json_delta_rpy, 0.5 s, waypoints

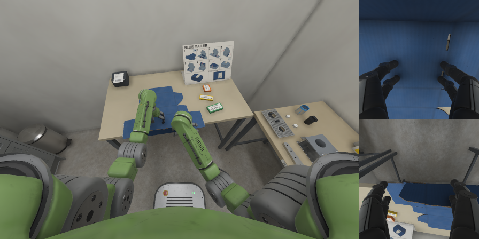R 460 -37 870, 33 -11 -94, -11 98 -15, 126, tips 18 -74 147, 18 74 147, -18 76 146, -18 -74 147. L 560 170 817, 2 0 -100, -16 99 0, 86, tips 18 51 147, 18 -51 146, -18 -51 147, -18 51 147. Base. Head 0 57. Camera 97 0 1561, 54 0 -84, 0 -100 0

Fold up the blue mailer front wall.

{"right": {"position": {"x": 56.6, "y": 7.5, "z": -2.4}, "rotation": {"roll": 6.3, "pitch": 9.4, "yaw": 1.6}, "thumb": {"thumb_x": 0.0, "thumb_y": 0.8, "thumb_z": 0.0}, "index": {"index_x": 0.0, "index_y": -0.1, "index_z": 0.1}, "middle": {"middle_x": 0.0, "middle_y": -3.0, "middle_z": 1.0}, "ring": {"ring_x": 0.0, "ring_y": 0.1, "ring_z": 0.1}}, "left": {"position": {"x": -5.0, "y": -0.9, "z": -14.2}, "rotation": {"roll": -0.2, "pitch": 0.8, "yaw": -0.6}, "grip": 0.70, "thumb": {"thumb_x": 0.0, "thumb_y": 0.3, "thumb_z": 0.0}, "index": {"index_x": 0.0, "index_y": -1.0, "index_z": 2.0}, "middle": {"middle_x": 0.0, "middle_y": 0.4, "middle_z": 0.0}, "ring": {"ring_x": 0.0, "ring_y": -1.2, "ring_z": 1.4}}, "base": {"forward": 0.1, "left": 0.0, "turn_left": 0.0}}
